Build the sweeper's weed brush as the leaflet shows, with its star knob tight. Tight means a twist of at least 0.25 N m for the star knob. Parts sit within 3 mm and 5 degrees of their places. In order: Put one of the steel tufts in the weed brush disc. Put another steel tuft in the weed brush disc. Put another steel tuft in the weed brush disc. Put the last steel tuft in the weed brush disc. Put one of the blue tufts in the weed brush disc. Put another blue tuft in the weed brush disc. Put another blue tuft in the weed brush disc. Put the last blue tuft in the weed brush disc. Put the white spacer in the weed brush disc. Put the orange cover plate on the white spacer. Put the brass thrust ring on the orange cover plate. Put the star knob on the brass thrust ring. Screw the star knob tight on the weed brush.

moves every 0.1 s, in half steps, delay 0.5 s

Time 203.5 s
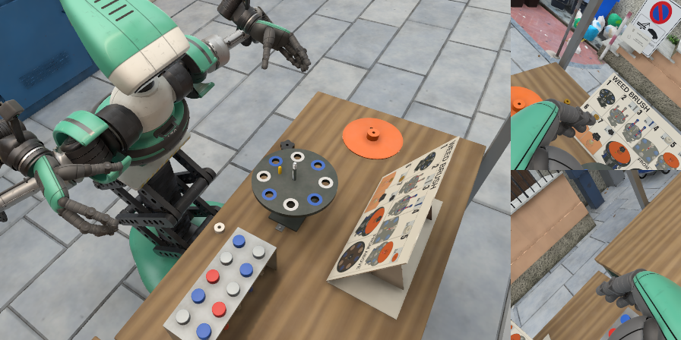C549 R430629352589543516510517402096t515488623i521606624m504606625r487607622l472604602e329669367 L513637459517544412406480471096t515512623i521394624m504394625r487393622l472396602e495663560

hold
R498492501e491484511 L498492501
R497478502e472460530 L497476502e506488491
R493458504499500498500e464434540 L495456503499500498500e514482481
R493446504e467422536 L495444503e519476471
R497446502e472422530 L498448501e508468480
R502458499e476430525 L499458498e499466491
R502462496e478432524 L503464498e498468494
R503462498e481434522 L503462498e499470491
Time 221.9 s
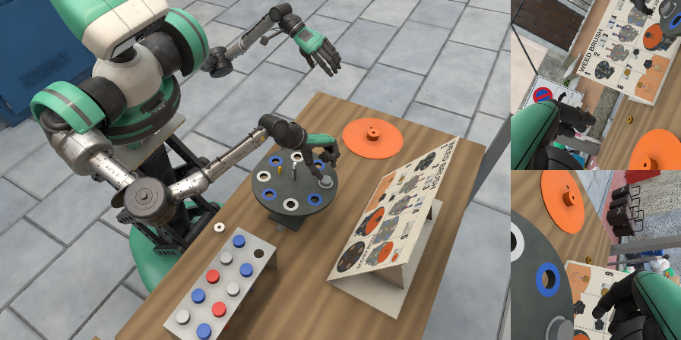C549 R540689415538584462572499569025t515519624i515575625m507543574r490540565l478540559e435662371 L546678512549587490458533584096t515512623i521394624m504394625r487393622l472396602e456698560

R415516429502514503500
R415520429502514503500
R413526430502514503500
R414530432503514505500
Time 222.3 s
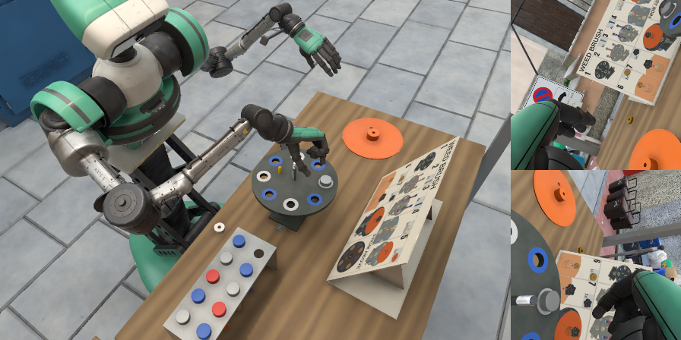C549 R528678405535585461576499565025t515519624i515575625m507543574r490540566l478540559e427658362 L546678512549587490458533584096t515512623i521394624m504394625r487393622l472396602e456698560

R414532432503514505500e398494472
R417532432503514505500
R417534432502514503500
R415534434502514503500
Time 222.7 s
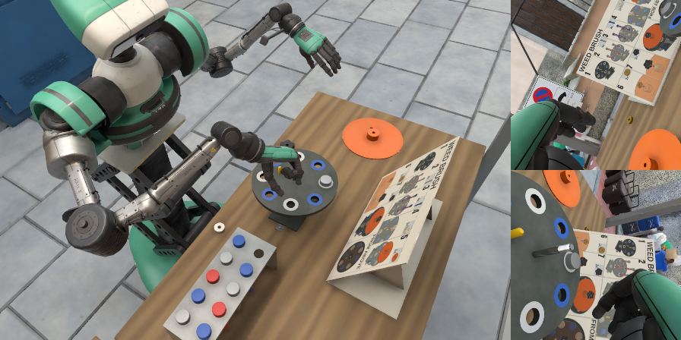C549 R511680391531586459582499558025t515519624i515575625m507543574r490540566l478540559e410661352 L546679512549587490458533584096t515512623i521394624m504394625r487393622l472396602e456698560

R418536434502514503500
R423538438502512503500
R439546451502510503500
R462556472
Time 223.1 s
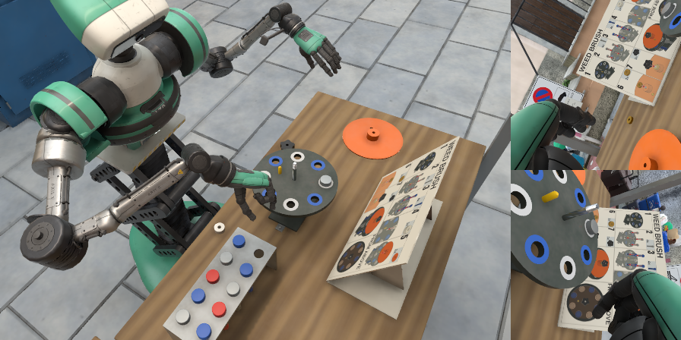C549 R494686377525587458587499550025t515519624i515575625m507543574r490540566l478540559e389660346 L546678512549587490458533584096t515512623i521394624m504394625r487393622l472396602e456698560

R485560488
R497556495500502500500
R500540500
hold
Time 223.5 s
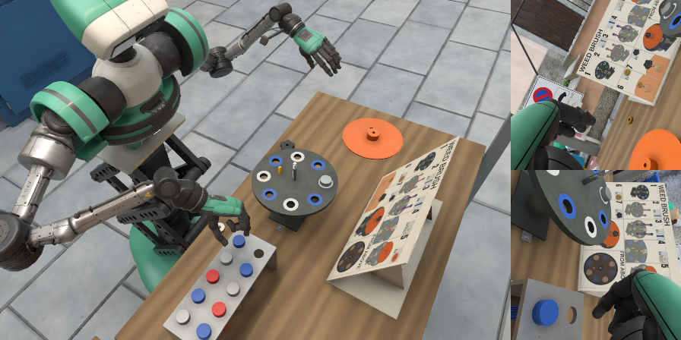C549 R478693364520588457591500542025t515519624i515575625m507543574r490540566l478540559e368657346 L546678512549587490458533584096t515512623i521394624m504394625r487393622l472396602e456698560

R498504501
hold
hold
Rt501502500i501498500
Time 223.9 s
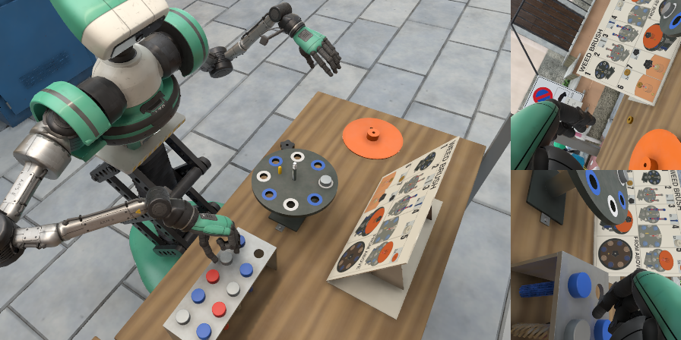C549 R473704360518589457592501539025t515519624i515575625m507543574r490540566l478540559e362656347 L546678512549587490458533584096t515512623i521394624m504394625r487393622l472396602e456698560

Rt501504500i501496500
hold
Rt500504500
Rt500504500i500496500
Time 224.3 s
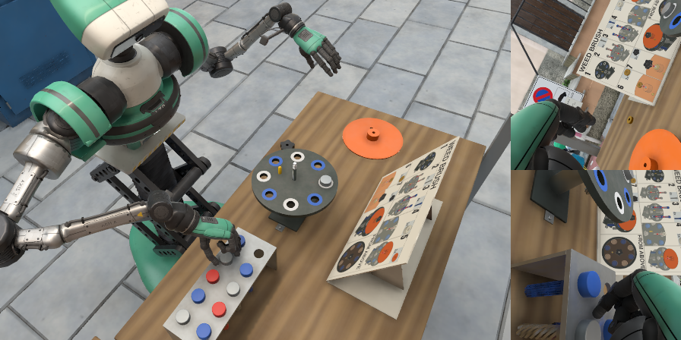C549 R473707360518588457592500539024t515520624i515575625m507543574r490540566l478540559e362657347 L546678512549587490458533584096t515512623i521394624m504394625r487393622l472396602e456698560

hold
Rt500499500
Ri500496500
hold
Ri501496500
Ri501495500
hold
Rt501503499i501497499
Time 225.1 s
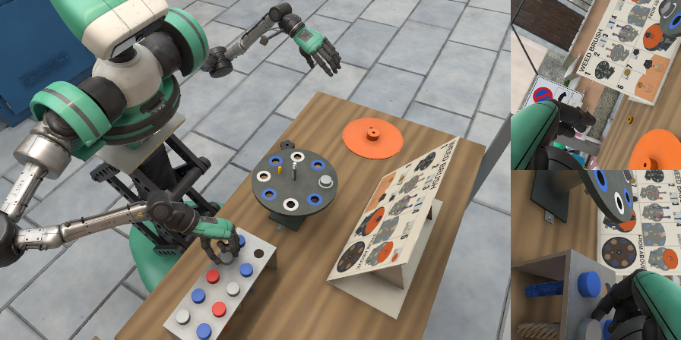C549 R473707360518588457592500539017t514525624i515571625m507543574r490540566l478540559e362657347 L546678512549587490458533584096t515512623i521394624m504394625r487393622l472396602e456698560

Rt501508499i501493498m500500499r500500498l501500499
Rt502513498i502488497m500500497r500500497l501500497
Rt501513497i502487496r500500497
R500498500t501513497i502486496m500500497r500500497l501500498
R500474500m500500497r500500497l500500498
R502444499t501510498i502488498m500500497l500500498
R502408499t500509498i501490498m500500497r500500497l500500498
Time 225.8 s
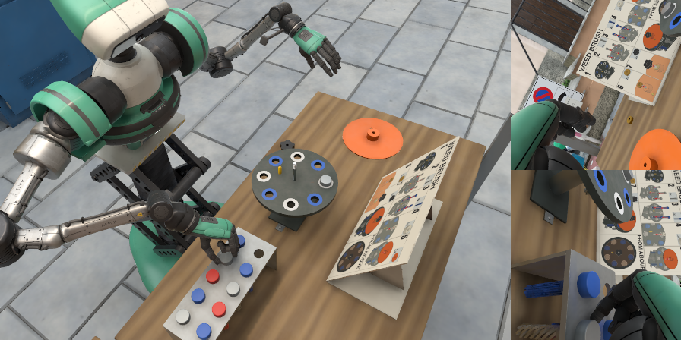C549 R473707360518588457592500539016t515524624i515568625m507543574r490540565l479540559e362657347 L546678512549587490458533584096t515512623i521394624m504394625r487393622l472396602e456698560

R500388500t500508498i501491498m500500497l500501498
R500376500t500510498i501490497m500500497r500501497l500501498
R503376501t500511498i501488497m500500497l500501498e522476493
R511380505500498500500t501513497i502487496m500501498l500501498
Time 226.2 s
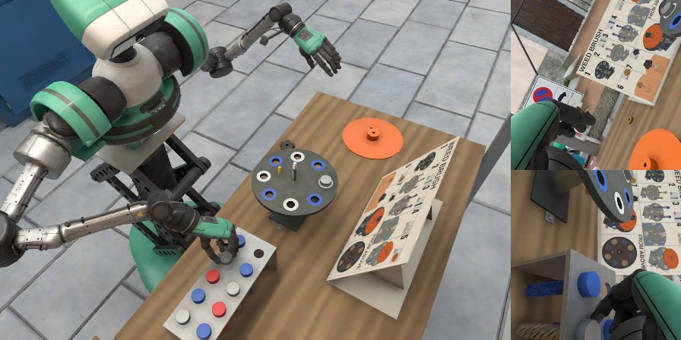C549 R472706360517589457592501539014t515526624i515567625m507544569r490540561l479540556e362657347 L546679512549587490458533584096t515512623i521394624m504394625r487393622l472396602e456698560

R523388516500496500500t500514496m500501498r499501499
R549424542499492503500
R573460564498490501500r500501499
R590488578500486500500t501513497r500502499e618506501
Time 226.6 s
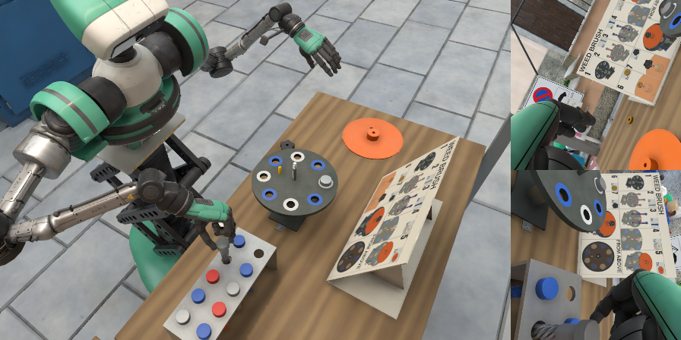C549 R472685360518589457592500539015t515525624i515566625m507544566r490540558l479541553e363653346 L546678512549587490458533584096t515512623i521394624m504394625r487393622l472396602e456698560

R592498581500486500500
R590502582500486500500
R590504582499486498500
R588504579501484497500
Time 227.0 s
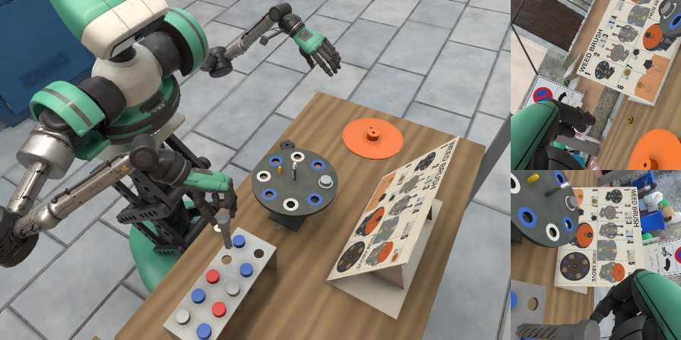C549 R477664364519589458591500542015t515526624i515566625m507545563r490542557l478542551e374650344 L546678512549587490458533584096t515512623i521394624m504394625r487393622l472396602e456698560

R583504575501486497500
R567506559499488498500
R546510541499492498500
R522508519
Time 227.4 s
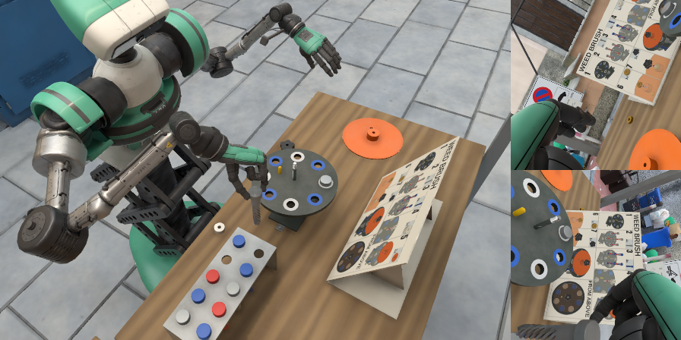C549 R495663380522589460587501550015t515526624i515566625m507545563r490543556l478542551e398652346 L546678512549587490458533584096t515512623i521394624m504394625r487393622l472396602e456698560

hold
R499498498
hold
hold
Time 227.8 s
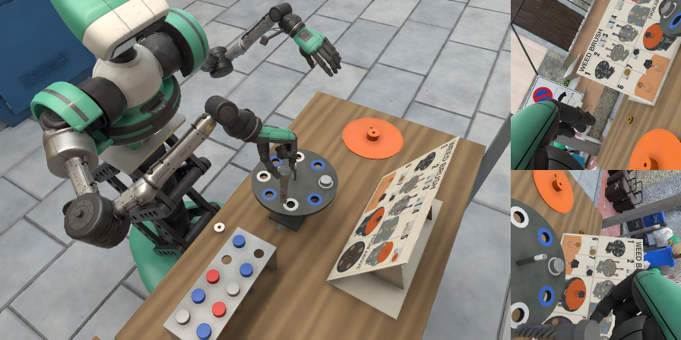C549 R512664394525589462582501558015t515525624i515566625m507545563r490543556l478542551e417652354 L546678512549587490458533584096t515512623i521394624m504394625r487393622l472396602e456698560

R503520498
R505538497e491512497
R503546498
R500534500
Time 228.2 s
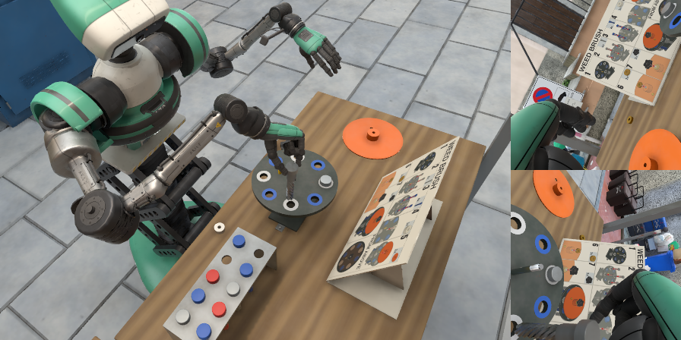C549 R514665397527589462581501559015t515525624i515566625m507545563r490543556l478542551e419652355 L546678512549587490458533584096t515512623i521394624m504394625r487393622l472396602e456698560

R498522501
hold
hold
hold
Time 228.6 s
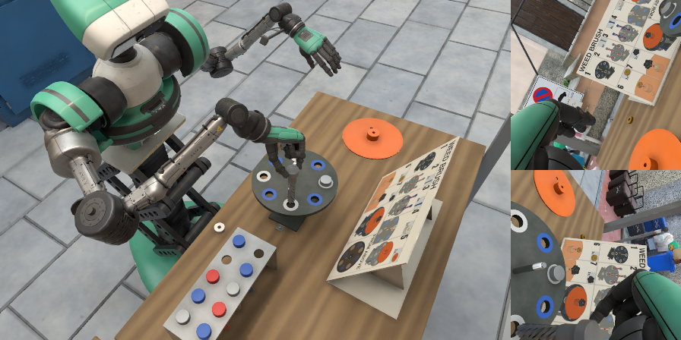C549 R515668397527589462581501559015t515525624i515566625m507545563r490543556l478542551e419654355 L546678512549587490458533584096t515512623i521394624m504394625r487393622l472396602e456698560

hold
hold
hold
hold
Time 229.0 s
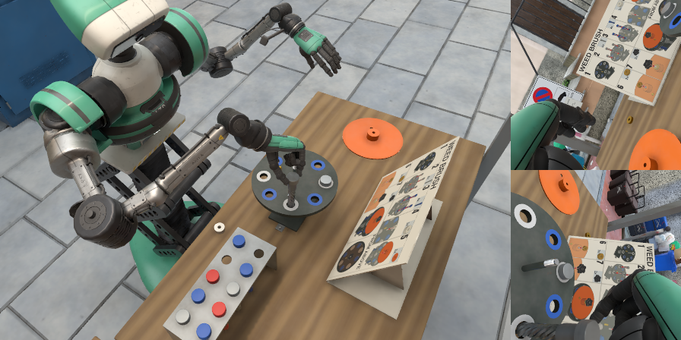C549 R515674396527589462581501559015t515525624i515566625m507545563r490543556l478542551e417656355 L546679512549587490458533584096t515512623i521394624m504394625r487393622l472396602e456698560

R498520501
R497544502
R495570503
R495580503
R495582503
R497574502
R498558501502500499500
R498542501
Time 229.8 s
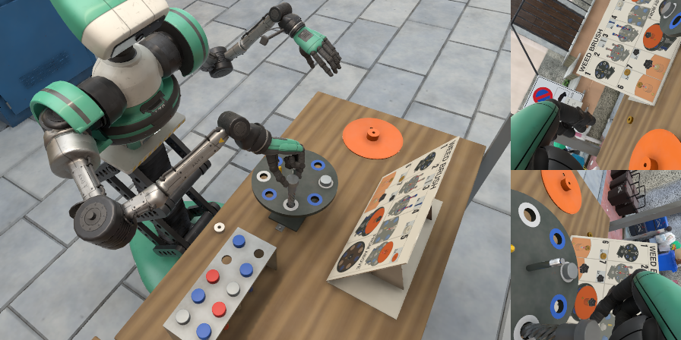C549 R515678396527589462581501559015t515525624i515566625m507545563r490543556l478542551e417658355 L546678512549587490458533584096t515512623i521394624m504394625r487393622l472396602e456698560

R498522501
R498508501
hold
hold
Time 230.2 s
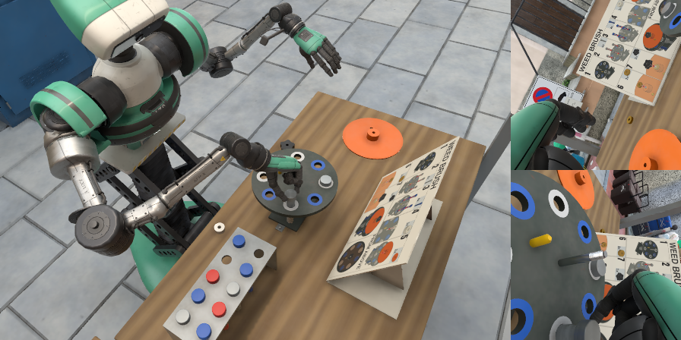C549 R515694397527589462581501559015t515525624i515566625m507545563r490543556l478542551e414665355 L546678512549587490458533584096t515512623i521394624m504394625r487393622l472396602e456698560

hold
Rt501507499i501493499
Rt500499500i500499500
Ri500501500
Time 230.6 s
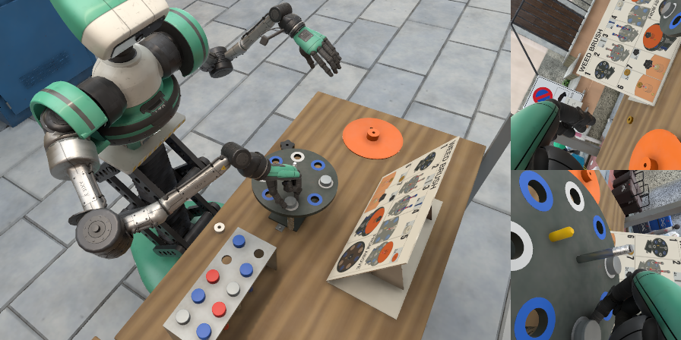C549 R515700397527589463581500559015t515525624i515566625m507545563r490543556l478542551e412668355 L546678512549587490458533584096t515512623i521394624m504394625r487393622l472396602e456698560

Rt500499500i500501500
Rt500498500i500502500
Rt500497500i500503500
Rt500496500i500505500m500499504r500498504l500499503
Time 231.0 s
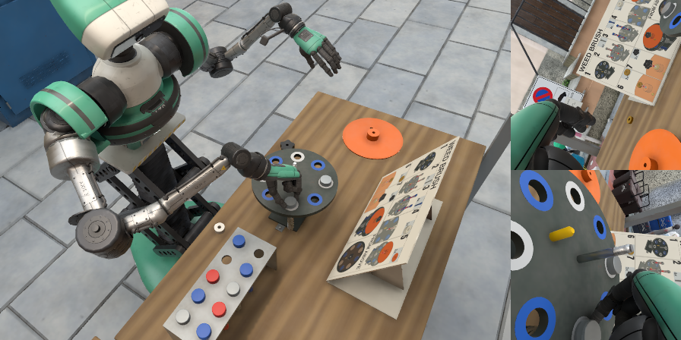C549 R515700397527589463581500559015t515525624i515566625m507545563r490543556l478542551e412668355 L546678512549587490458533584096t515512623i521394624m504394625r487393622l472396602e456698560

Rm500498507r500499503
Ri500503500m500498507r500498506l501498506
Rm499500506r500500504
R500486500m499501505r500500504l500500503
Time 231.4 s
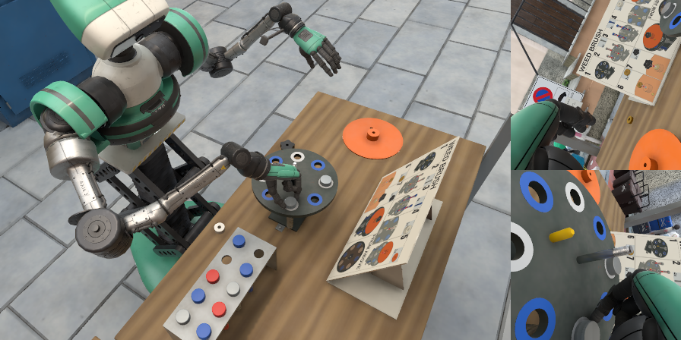C549 R514700397527589463581500559019t515523624i515569625m507545563r490543556l478542551e412668355 L546678512549587490458533584096t515512623i521394624m504394625r487393622l472396602e456698560

R500462500r500500502l500500502e507478496
R490446485500502500500r500500502
R472448458500506500500
R455466432500510500500r500499501l501500501
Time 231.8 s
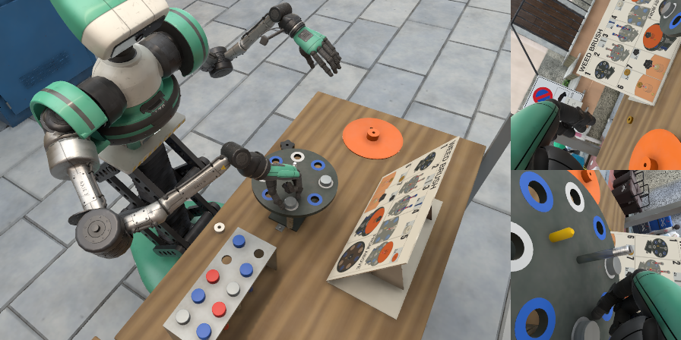C549 R514700397527589463581500559023t514519624i515573625m507542569r490542560l478540555e412668355 L546678512549587490458533584096t515512623i521394624m504394625r487393622l472396602e456698560

R443488413498512501500r500499501
R438504407497514499500
R439508404497514499500r500500501
R439508404500514500500r500500501
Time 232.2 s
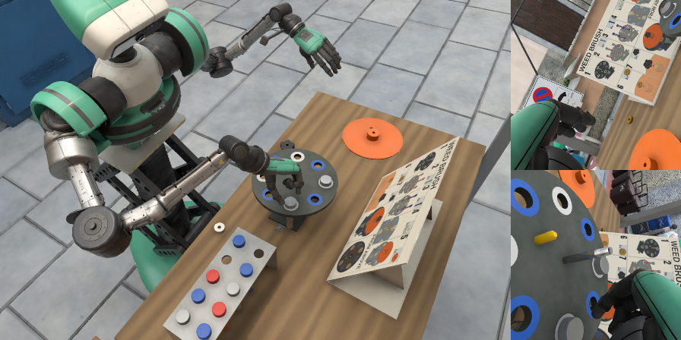C549 R513693395526589462581500558025t514519624i515574625m506543574r490541564l478539559e413664354 L546679512548587490458533584096t515512623i521394624m504394625r487393622l472396602e456698560

R437510405500514500500
R437510405500514500500
R437510405497514499500e416474496
R440510405497514499500e421470500
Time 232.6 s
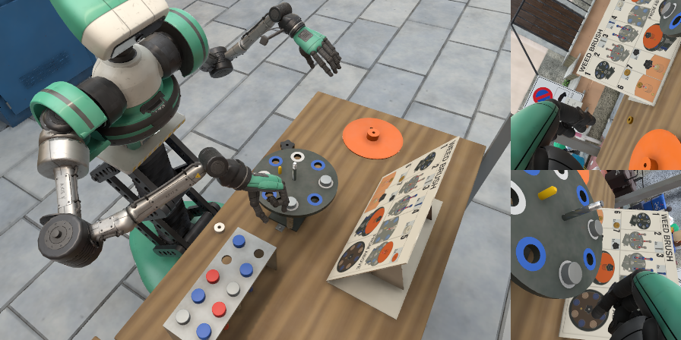C549 R502690378524588459586500551025t514519624i515574625m506543574r490540565l479539559e399662348 L546678512549587490458533584096t515512623i521394624m504394625r487393622l472396602e456698560

R442516409498514501500
R453528425500512500500
R468546452500508500500
R484558479
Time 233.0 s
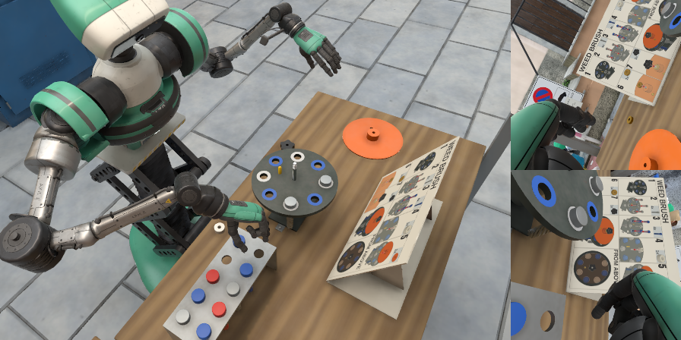C549 R490692359521588457590500543025t514519624i515574625m506543574r490540566l479539559e381660345 L546678512549587490458533584096t515512623i521394624m504394625r487393622l472396602e456698560

R496556493
R500540500
R501520502
hold
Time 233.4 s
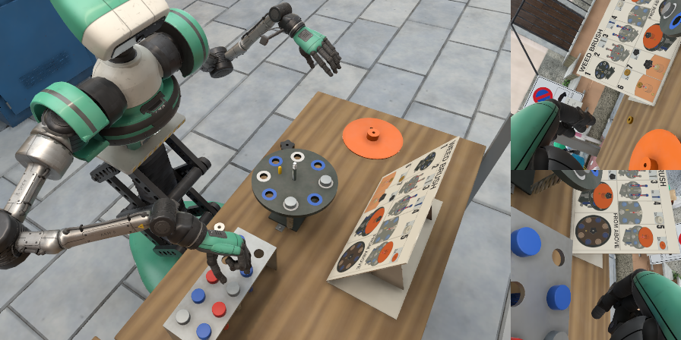C549 R479696342517587454594500535025t514519624i515574625m506543574r490540566l479539559e366655346 L546678512549587490458533584096t515512623i521394624m504394625r487393622l472396602e456698560

hold
Rt501503500i500497500
R500500500t501505500i500495500
Ri500495500
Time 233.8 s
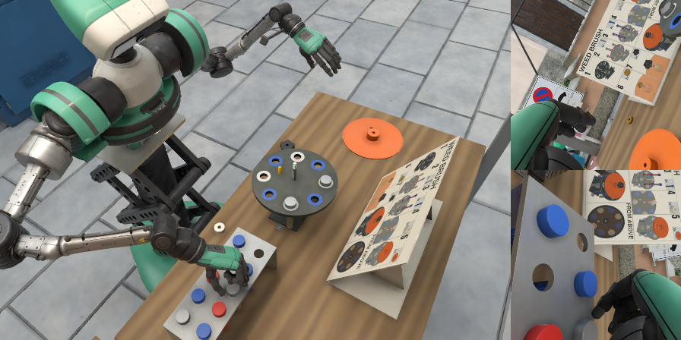C549 R478706340516587454594500534025t514519624i515574625m506543574r490540566l479539559e364657346 L546678512549587490458533584096t515512623i521394624m504394625r487393622l472396602e456698560

Rt500504500i500495500
Rt500499500i500495500
Ri500494500
Ri500494500
Rt500504500i500496499
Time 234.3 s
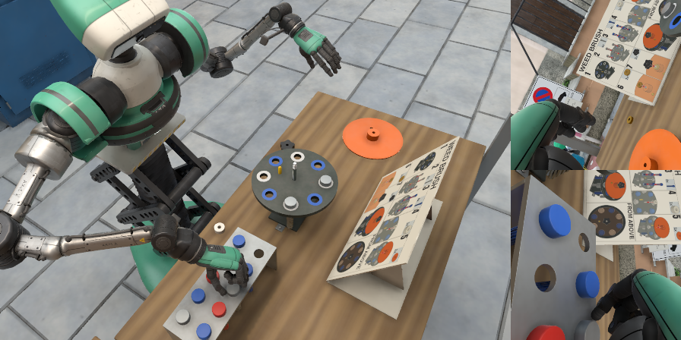C549 R478706340516587454594500534020t515522624i515571626m506543574r490540566l479539559e364657346 L546678512549587490458533584096t515512623i521394624m504394625r487393622l472396602e456698560

Rt500509499i501493498m500500498r500500498l500500498
Rt501508499i501495498m500500497r500500497
R500496500t501508498i501493498m500500497r500500497l500500497
R500474500m500500497r500500497
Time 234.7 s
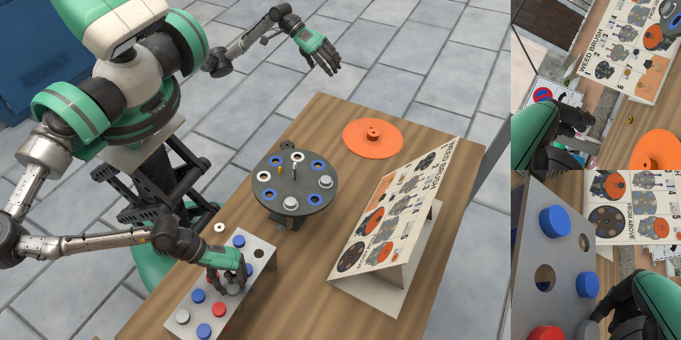C549 R478706340516587454594500534018t515522624i515567626m506543574r490540566l479539559e364657346 L546678512549587490458533584096t515512623i521394624m504394625r487393622l472396602e456698560

R500446500m500500497r500500497l501500498
R500412500t500508499i501492498m500500497r500500497l501501498
R500392500m500500497r500500497l500501498
R500382500t500509499i501491498m500500497l500500498
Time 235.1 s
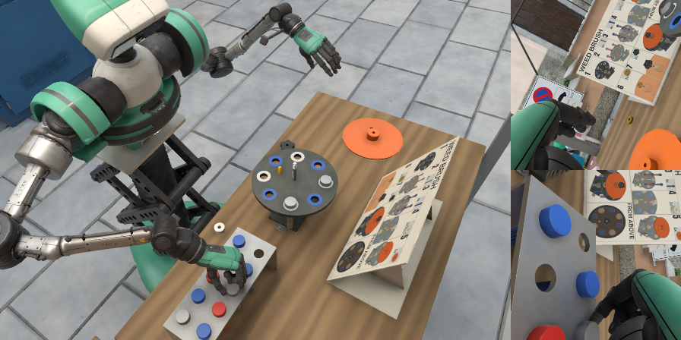C549 R478706340516587454594500534016t515524624i515566625m506543572r490540564l479539558e364657346 L546678512549587490458533584096t515512623i521394624m504394625r487393622l472396602e456698560

R503382501t500511498i501489498m500500497r500501498l500500498
R504382507t500513497i501488497r500501498l500501498
R507388517498498501500t501514497i502487496m500501498e536480493
R518416548498492501500t501515496i502485495r499501498l500501499e543484493
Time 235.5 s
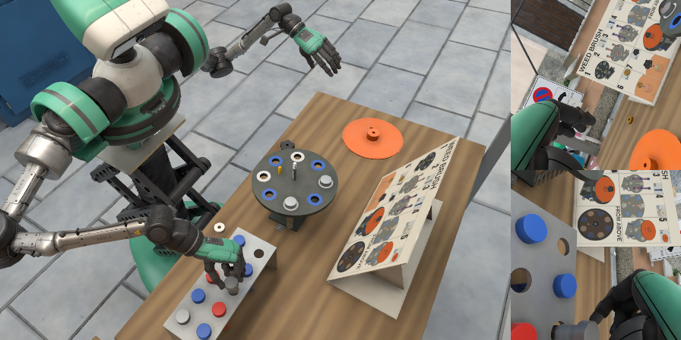C549 R478695340516587454594500534016t515524624i515566625m506544568r490540560l479540555e364655346 L546678512549587490458533584096t515512623i521394624m504394625r487393622l472396602e456698560

R530448578500488500500m500501498l500501499e553492494
R538480602500484500500i502486496r500501499e562502495
R540494608500482500500r500501499e564504499
R539502611500482500500
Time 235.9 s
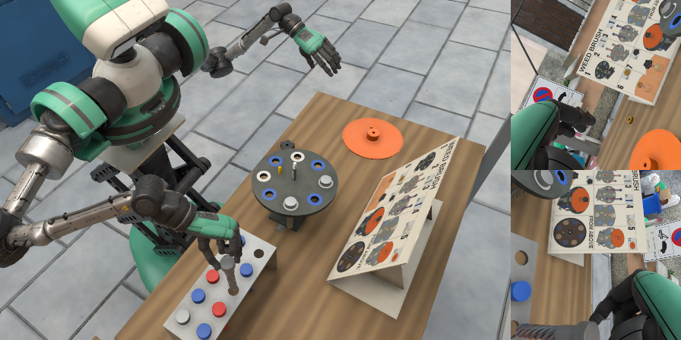C549 R478671341517587454594500534015t515524625i515565626m506544565r490541558l478541552e367651345 L546678512549587490458533584096t515512623i521394624m504394625r487393622l472396602e456698560

R538500609502482499500
R538502609500482500500
R540500608500480500500
R541502609500480500500
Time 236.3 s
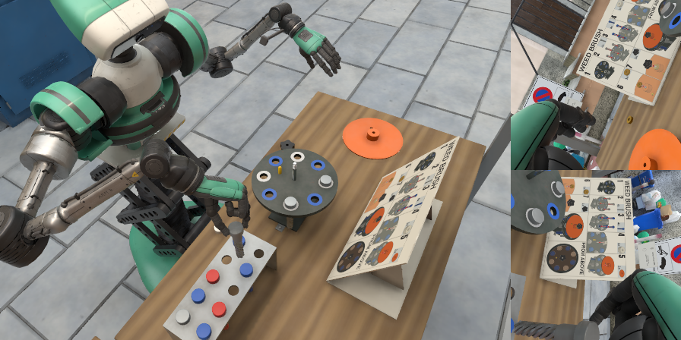C549 R483662354520587455591500541016t515524624i515565625m506545563r490542556l478542551e377650344 L546679512549587490458533584096t515512623i521394624m504394625r487393622l472396602e456698560

R540502608502482499500e579496522
R538500609502482499500e577492526
R538500609502482499500
R540500608500480500500
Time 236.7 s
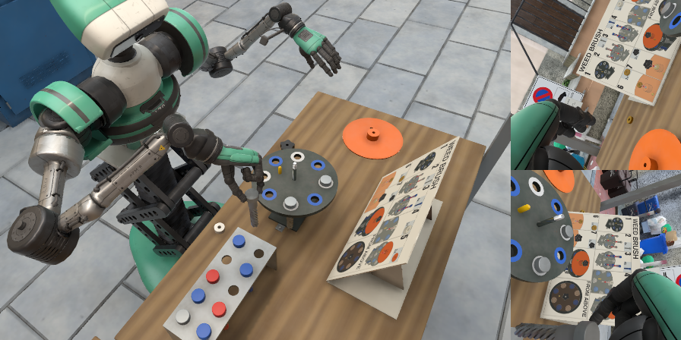C549 R492663379526587458584501554015t515524624i515565625m506545562r490543556l478542551e391651345 L546678512549587490458533584096t515512623i521394624m504394625r487393622l472396602e456698560

R542502607500480500500
R547500603502482499500
R553500602501482497500
R558500596501482497500
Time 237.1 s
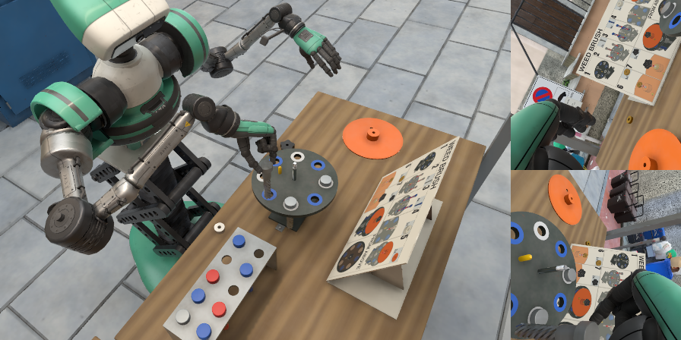C549 R500663398530587462578501563015t515524624i515565625m506545562r490543556l478542551e408650349 L546679512548587490458533584096t515512623i521394624m504394625r487393622l472396602e456698560

R560500587499482498500e562488562
R550502565502486499500
R534506545502490499500
R516506521
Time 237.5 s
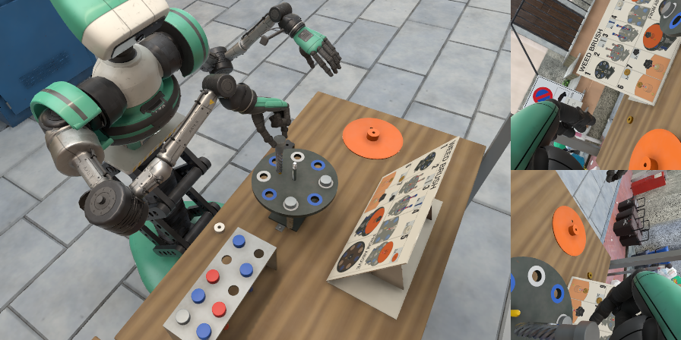C549 R510664422535588467568500573015t515524624i515565625m506545562r490543556l478542551e424650359 L546678512549587490458533584096t515512623i521394624m504394625r487393622l472396602e456698560

hold
hold
hold
hold
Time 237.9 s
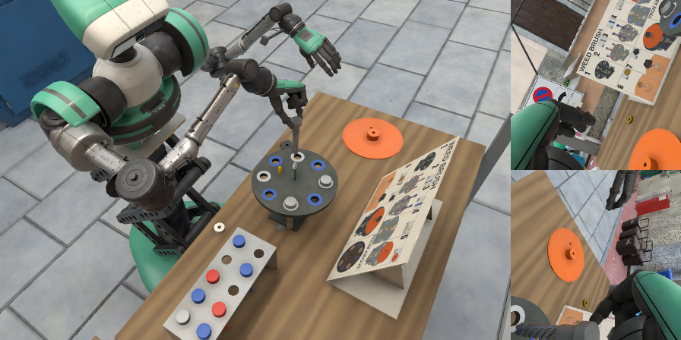C549 R521664438538588471560500580015t515524624i515565625m506545562r490543556l478542551e437648371 L546679512549587490458533584096t515512623i521394624m504394625r487393622l472396602e456698560

R499516503
R499534506
R498544504
R498544501
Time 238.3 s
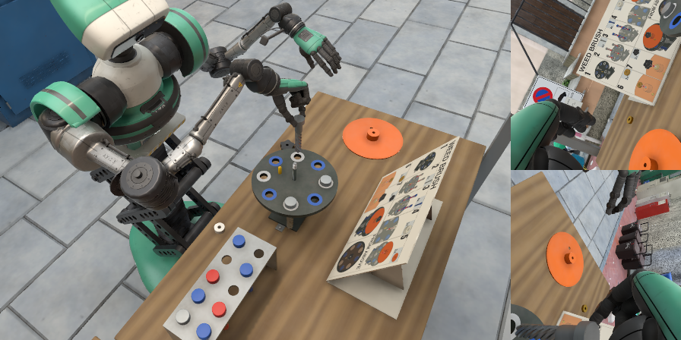C549 R522665440539588472559500581015t515524624i515565625m506545562r490543556l478542551e438648373 L546678512549587490458533584096t515512623i521394624m504394625r487393622l472396602e456698560

R498552501
R498564501
R500574500
R500580500e489532495
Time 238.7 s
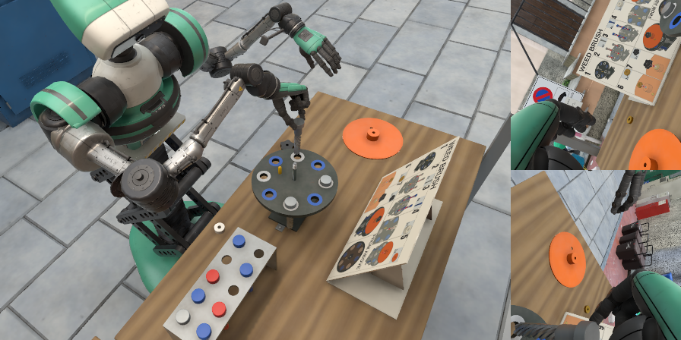C549 R522668440539588472559500581015t515524624i515565625m506545562r490543556l478542551e438650373 L546678512549587490458533584096t515512623i521394624m504394625r487393622l472396602e456698560

R500576500
R499566498
R497552499
R498538501
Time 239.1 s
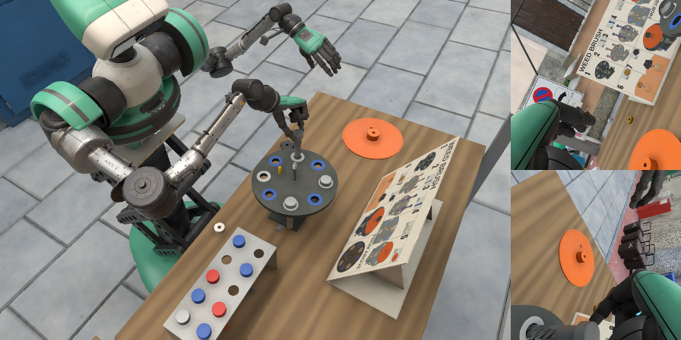C549 R522681440539588472559500581015t515524624i515565625m506545562r490543556l478542551e437656372 L546678512549587490458533584096t515512623i521394624m504394625r487393622l472396602e456698560

R498522501
hold
hold
hold
